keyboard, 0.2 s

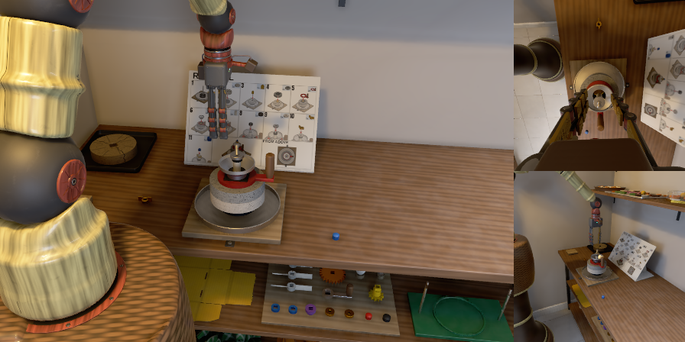R -87 572 1101, 0 100 0, 11 0 99, 48. Base. Camera 840, 1 54 84, 100 -1 0

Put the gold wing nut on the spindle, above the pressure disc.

> a47 f2 w8 x1
